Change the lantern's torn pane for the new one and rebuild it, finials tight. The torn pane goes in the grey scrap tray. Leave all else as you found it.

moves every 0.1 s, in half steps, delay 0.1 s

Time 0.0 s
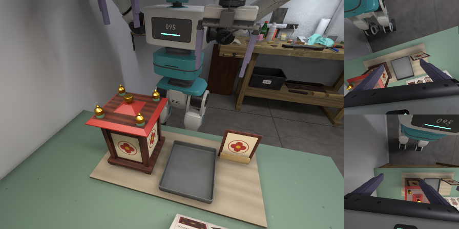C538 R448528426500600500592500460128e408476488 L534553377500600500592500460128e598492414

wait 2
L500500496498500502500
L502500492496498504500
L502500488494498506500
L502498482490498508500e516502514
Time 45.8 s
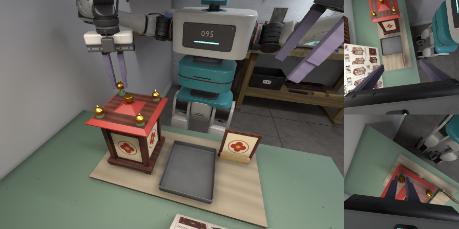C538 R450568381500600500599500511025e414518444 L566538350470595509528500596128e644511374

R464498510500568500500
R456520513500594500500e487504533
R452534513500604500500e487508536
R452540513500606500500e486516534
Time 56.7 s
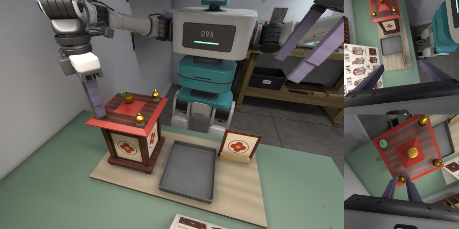C538 R442573349500600500547500412033e427520421 L566538350470595509528500596128e644511374

R502500499500620500500
R502500499500620500500
R500500500500618500500
R500500500498618501500
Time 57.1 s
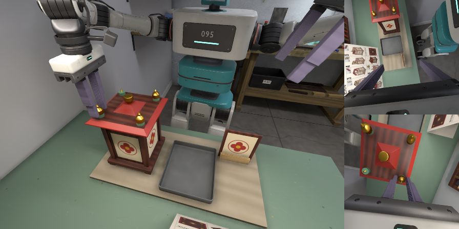C538 R442573349500600500471500404033e428519421 L566538350470595509528500596128e644511374

R500500500498618501500
R500500500500618500500e501488506
R500500500499620498500
R500500500500620500500
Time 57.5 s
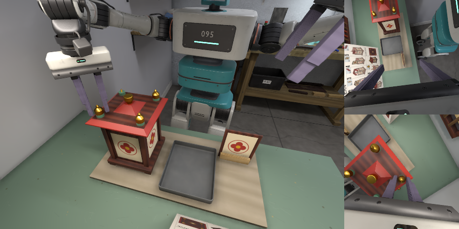C538 R442573349500600500404500473033e428517422 L566538350470595509528500596128e644511374

R500500500500618500500
R500498500498618501500
R500500500498618501500
R500500500500618500500
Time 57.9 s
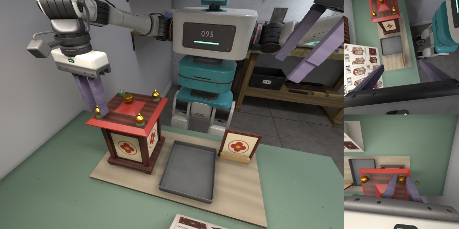C538 R442573349500600500419500559033e428516422 L566538350470595509528500596128e644511374

R500500500500618500500e504486502
R500500500500618500500
R500500500500618500500
R500500500500620500500
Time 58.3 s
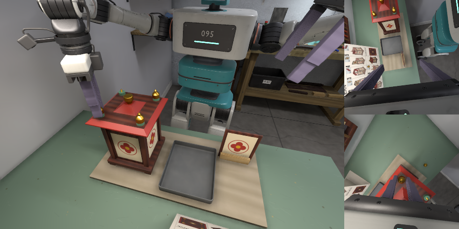C538 R442573349500600500494500600033e429514422 L566538350470595509528500596128e644511374

R500500500500620500500
R500500500500612500486
R500500500500580500500
R500500500500538500500
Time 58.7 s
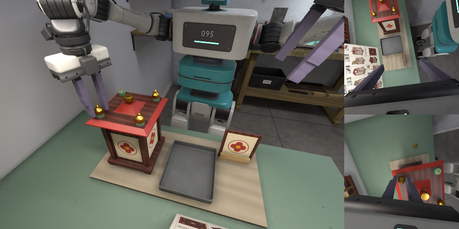C538 R442573349500600500571500571033e429512422 L566538350470595509528500596128e644511374

R500500500500484500500
R500500500500440500500
R500500500500408500500e498502501
R500500500500388500500
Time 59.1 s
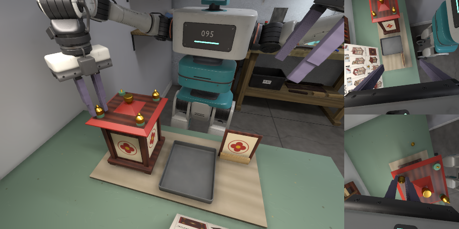C538 R442573349500600500555500584025e429513422 L566538350470595509528500596128e644511374

R500500500500382500500
R500500500500382500500
R500500500500382500500
R500500500500380500500
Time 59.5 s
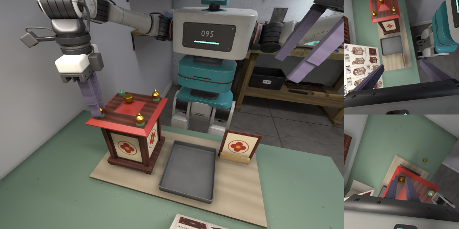C538 R442573349500600500470500595025e428515422 L566538350470595509528500596128e644511374

R500500500500380500500
R501500502500382500500
R501500502500382500500
R501500502503382501500
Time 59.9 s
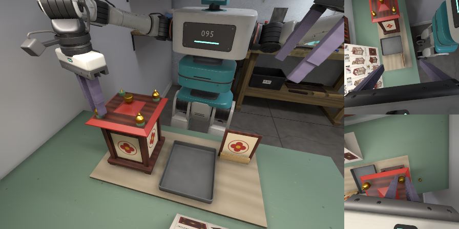C538 R442573349500600500407500536025e427517422 L566538350470595509528500596128e644511374

R500500500501380502500e502502499
R500500500500380500500
R498500501500382500500
R498500501501382502500
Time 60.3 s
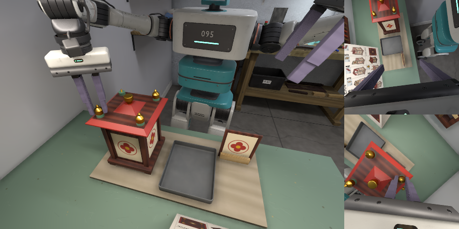C538 R442573349500600500413500450025e427518421 L566538350470595509528500596128e644511374

R498500501501382502500
R498500501500382500500
R498500501500380500500
R498500501500380500500
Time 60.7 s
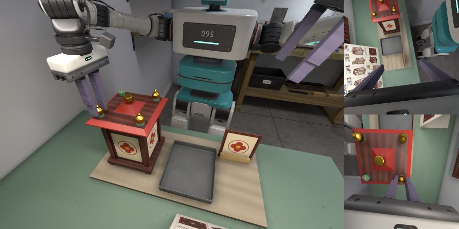C538 R442573349500600500485500401025e427520421 L566538350470595509528500596128e644511374

R500500500501382502500e502498499
R500500500501382502500
R500500500500382500500
R500500500500388500510
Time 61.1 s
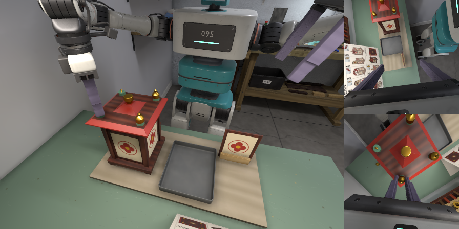C538 R442573349500600500567500426025e427521421 L566538350470595509528500596128e644511374

R500500500501420502508
R500500500501456502500
R500500500500480500500
hold
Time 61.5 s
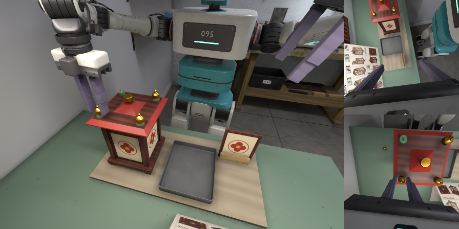C538 R442573349500600500595500469035e427521421 L566538350470595509528500596128e644511374

hold
hold
hold
hold
R500500500500534500500
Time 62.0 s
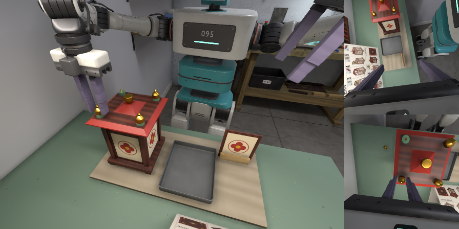C538 R442573349500600500595500470033e427521421 L566538350470595509528500596128e644511374

R500500500500570500500
R502500499500594500500
R500500500500610500500
R500500500500618500500e503490501
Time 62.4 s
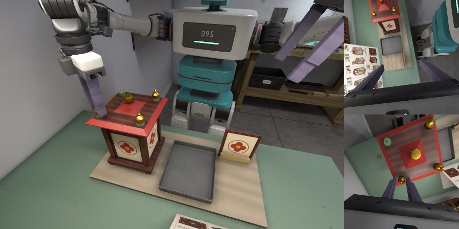C538 R442573349500600500557500418033e427521421 L566538350470595509528500596128e644511374

R500500500499618498500
R500498500499618498500
R498500501500620500500
R500500500500620500500
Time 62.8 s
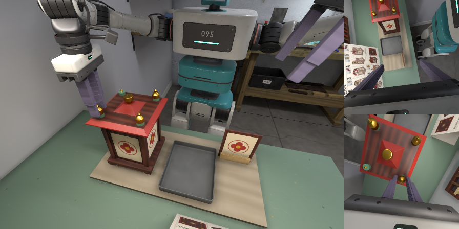C538 R442573349500600500471500404033e427519421 L566538350470595509528500596128e644511374

R502500499500618500500
R500500500500618500500e502488503
R500500500498618501500
R500498500498618501500
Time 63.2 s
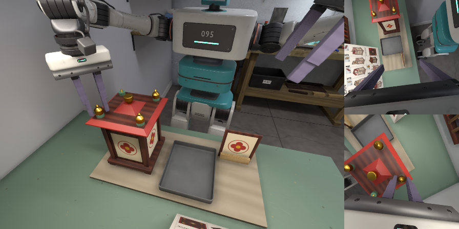C538 R442573349500600500407500463033e428517421 L566538350470595509528500596128e644511374

R500500500500620500500
R500500500500620500500
R500500500500618500500
R500500500498618501500
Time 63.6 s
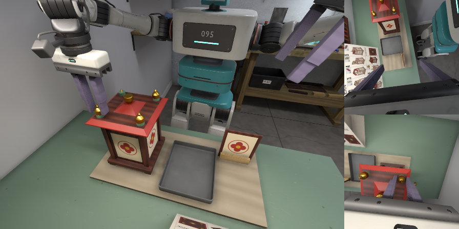C538 R442573349500600501413500549033e428516422 L566538350470595509528500596128e644511374

R500500500498618501500e502486503
R500500500500618500500
R500500500500618500500
R500500500500618500500
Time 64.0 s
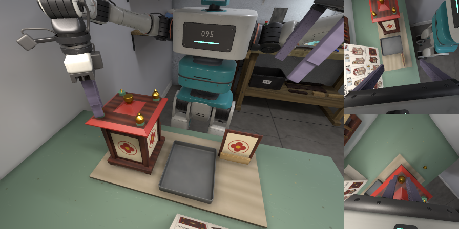C538 R442573349500600500473500596033e428514422 L566538350470595509528500596128e644511374

R500500500499618498500
R500500500500620500500
R500500500500614500486
R502500499500580500500
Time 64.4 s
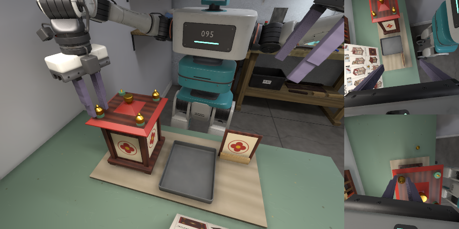C538 R442573349500600500566500575033e429512422 L566538350470595509528500596128e644511374

R500500500500538500500
R500500500500484500500
R500500500500440500500e500498500
R500500500500408500500
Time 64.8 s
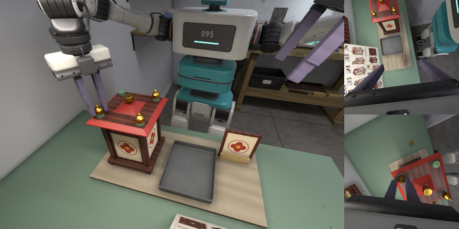C538 R442573349500600500562500579025e429512422 L566538350470595509528500596128e644511374

R500500500500388500500
R500500500500382500500
R500500500500382500500
R500500500500382500500
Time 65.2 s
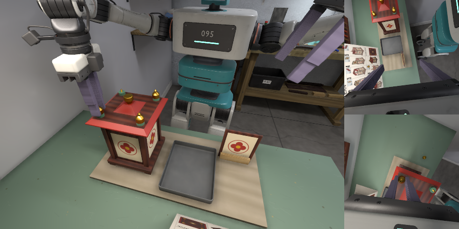C538 R442573349500600500481500598025e428514422 L566538350470595509528500596128e644511374

R500500500500380500500
R500500500500380500500
R500500500500382500500
R500500500501382502500
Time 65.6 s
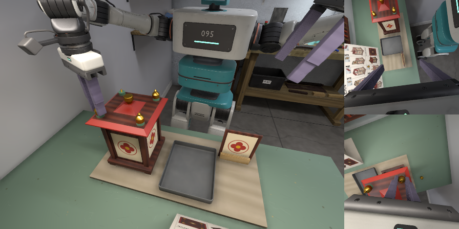C538 R442573349500600500411500546025e428517422 L566538350470595509528500596128e644511374

R500500500501382502500e502502499
R500500500500382500500
R500500500500380500500
R500500500500380500500
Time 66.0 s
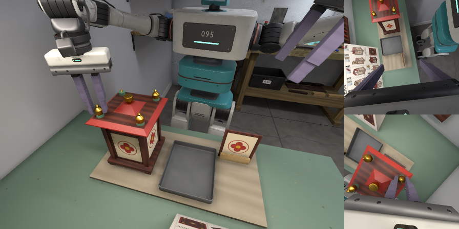C538 R442573349500600500408500460025e428518422 L566538350470595509528500596128e644511374

R500500500500382500500
R500500500501382502500
R500500500501380502500
R500500500500380500500
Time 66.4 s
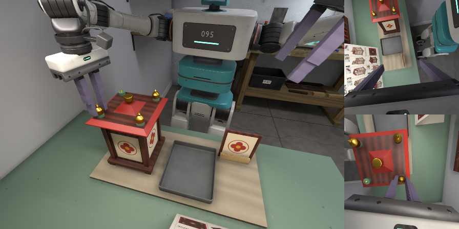C538 R442573349500600500474500403025e427520421 L566538350470595509528500596128e644511374

R500500500500382500500e498500501
R500500500500382500500
R500500500502382499500
R500500500503382501500
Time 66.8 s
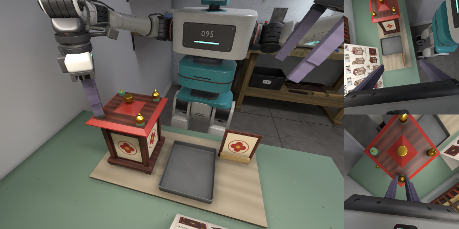C538 R442573349500600500559500419025e427521421 L566538350470595509528500596128e644511374

R500500500500388500510
R500500500500418500508
R500500500501460502500
R500500500501516502500
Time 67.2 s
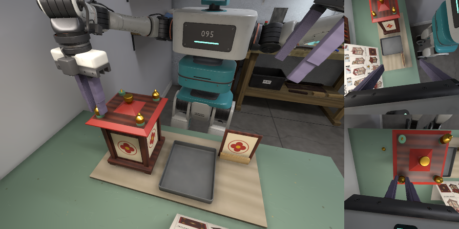C538 R442572349500600500594500466033e427522421 L566538350470595509528500596128e644511374

R500500500500562500500
R500500500500592500500
R500500500500610500500e500490504
R500500500500618500500
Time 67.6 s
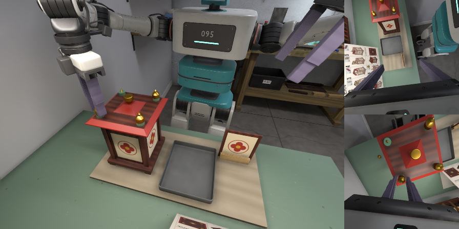C538 R442573349500600500565500424033e427521420 L566538350470595509528500596128e644511374

R500500500498618501500
R500500500498618501500
R500500500499620498500
R500500500499620498500
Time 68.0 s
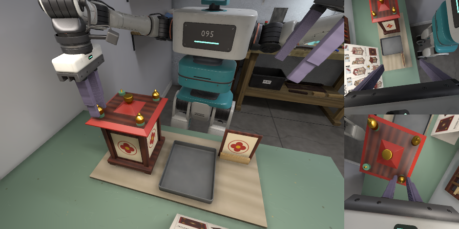C538 R442573349500600500471500404033e427519421 L566538350470595509528500596128e644511374

R498500501500618500500
R500500500500618500500e502488503
R500500500500618500500
R500498500498618501500
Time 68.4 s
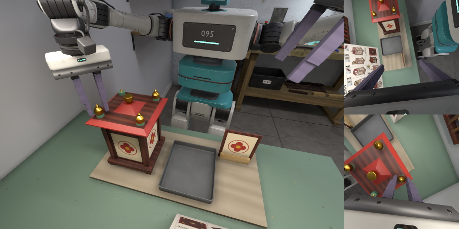C538 R442573349500600500407500463033e428518421 L566538350470595509528500596128e644511374

R500500500498620501500
R500500500500620500500
R500500500500618500500
R500500500500618500500
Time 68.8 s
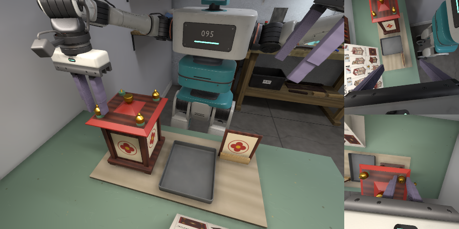C538 R442573349500600500413500549033e428516421 L566538350470595509528500596128e644511374

R502500499498618501500e503486505
R500500500498618501500
R501500502500618500500
R500500500499618498500
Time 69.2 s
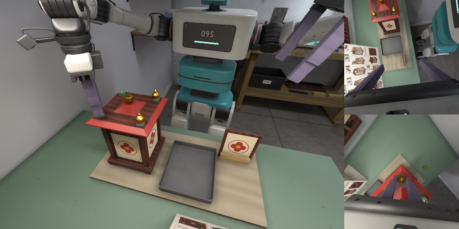C538 R442573349500600500484500599033e429514422 L566538350470595509528500596128e644511374

R500500500499620498500
R500500500500620500500
R500500500500612500486
R500500500500580500500
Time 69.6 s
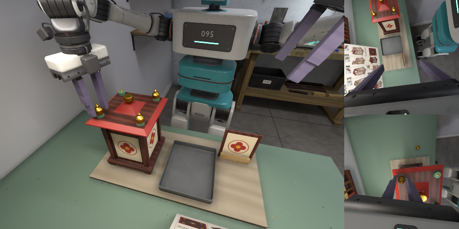C538 R442573349500600500558500582033e429513422 L566538350470595509528500596128e644511374

R500500500500544500500e504490500
R500500500500518500500
hold
hold
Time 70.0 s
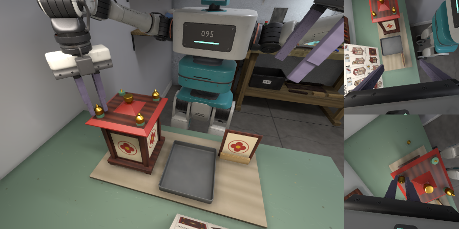C538 R442573349500600500579500561025e429511423 L566538350470595509528500596128e644511374

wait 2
R500500500500466500500
R500500500500430500500
R500500500500406500500
R500500500500390500500
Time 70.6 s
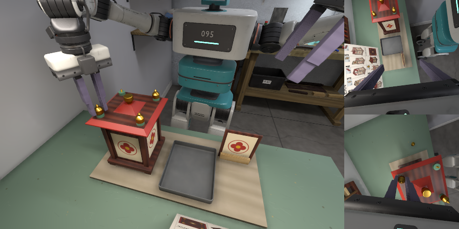C538 R442573349500600500554500584025e429513423 L566538350470595509528500596128e644511374

R500500500500382500500
R500500500501382502500
R500500500501382502500
R500500500500380500500
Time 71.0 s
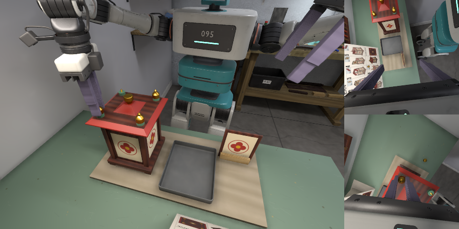C538 R442573349500600500470500595025e428515422 L566538350470595509528500596128e644511374

R500500500502380499500
R501500502503382501500e502502499
R501500502500382500500
R500500500500382500500
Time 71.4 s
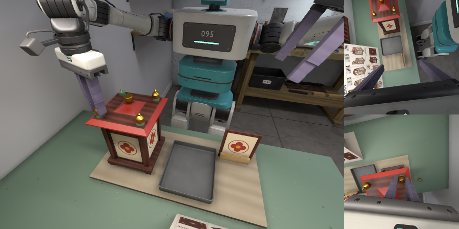C538 R442572349500600500407500536025e428516422 L566538350470595509528500596128e644511374

R500500500501382502500
R500500500500380500500
R498500501500380500500
R498500501500382500500
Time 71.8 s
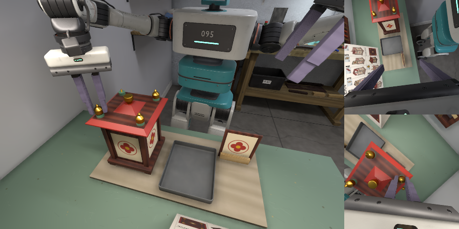C538 R442572349500600500413500450025e427519421 L566538350470595509528500596128e644511374

R498500501500382500500
R498500501501382502500
R498500501501382502500e500502500
R500500500500380500500
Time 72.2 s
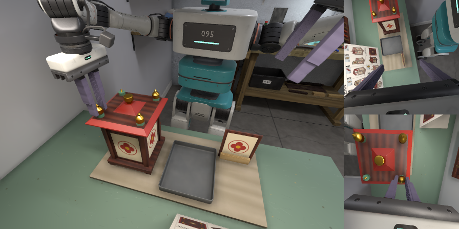C538 R442572349500600500484500401025e427520421 L566538350470595509528500596128e644511374

R500500500500380500500
R500500500501382502500
R500500500501382502500
R500500500500388500510
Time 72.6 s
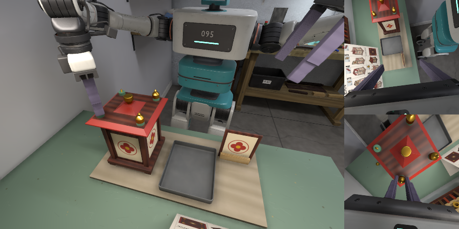C538 R442572349500600500567500426025e427521421 L566538350470595509528500596128e644511374

R500500500500420500508
R500500500501460502500
R500500500501514502500e503492501
R500500500500560500500
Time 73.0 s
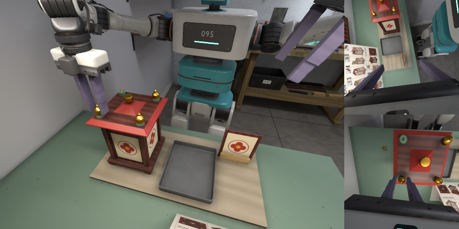C538 R442572349500600500594500465033e427521421 L566538350470595509528500596128e644511374

R500500500500594500500
R500500500500612500500
R500500500499618498500
R500500500499618498500
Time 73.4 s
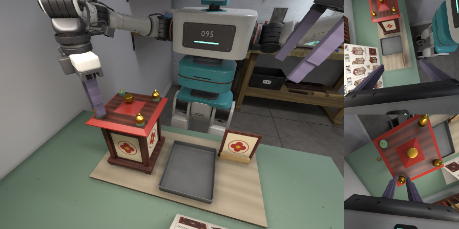C538 R442572349500600500556500417033e427521421 L566538350470595509528500596128e644511374

R500500500500618500500
R499498498500618500500e503490501
R500500500498618501500
R500500500498618501500
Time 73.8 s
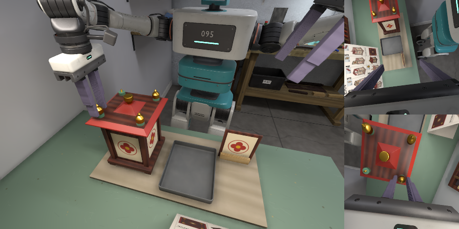C538 R442572349500600500461500408033e427519421 L566538350470595509528500596128e644511374

R500500500500620500500
R500500500500620500500
R500500500500618500500e502488503
R500500500497618499500
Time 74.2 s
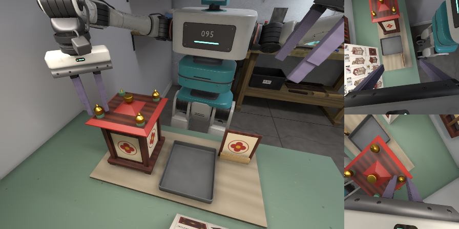C538 R442572349500600500404500473033e428517421 L566538350470595509528500596128e644511374

R500500500498618501500
R500500500500618500500
R502498499500620500500
R500500500500620500500
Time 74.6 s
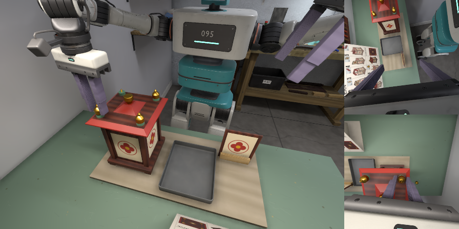C538 R442572349500600500413500549033e428516422 L566538350470595509528500596128e644511374

R500500500500618500500
R500500500500618500500e503488505
R500500500500618500500
R500500500498618501500
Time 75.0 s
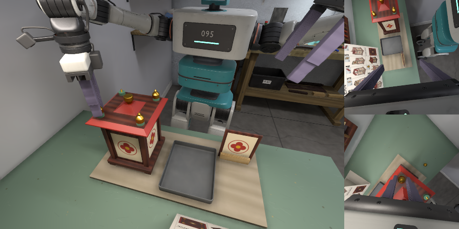C538 R442572349500600500495500600033e429514422 L566538350470595509528500596128e644511374

R500500500498618501500
R500500500500612500486
R500500500500580500500
R500500500500538500500
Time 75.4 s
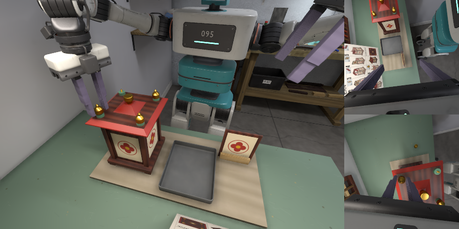C538 R442572349500600500571500571033e429512422 L566538350470595509528500596128e644511374

R500500500500486500500
R500500500500440500500
R500500500502408499500e500502500
R500500500502390499500
